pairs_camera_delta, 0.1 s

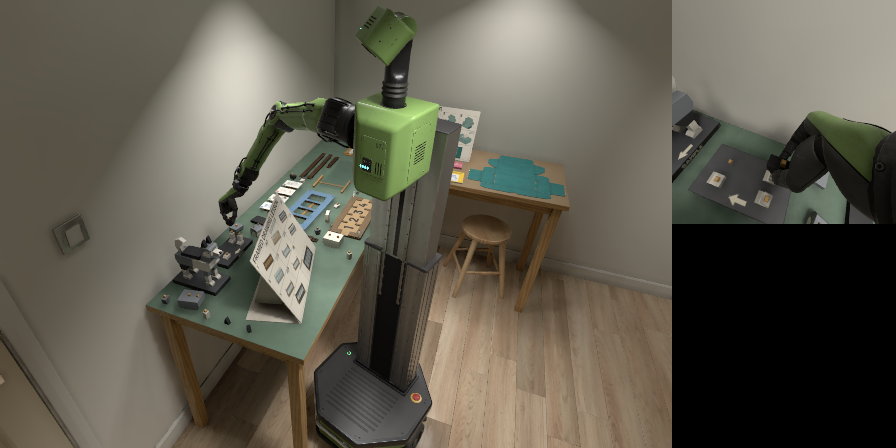R -437 -17 1679, 5 98 21, -91 -4 42, 7, tips 16 30 124, 16 59 125, 7 45 62, -10 43 56. Base. Camera 1072, 2 -82 -57

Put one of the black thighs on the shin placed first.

position x=+0 y=+1 z=-1 rotation rx=-0.1 ry=-0.9 rz=+0.0 grip=-7 thumb thumb_x=+1 thumb_y=+10 thumb_z=-2 index index_x=+1 index_y=-10 index_z=-3 middle middle_x=+0 middle_y=+0 middle_z=+0 ring ring_x=+0 ring_y=+0 ring_z=+0 | base forward=+0 left=+0 turn_left=+0.0
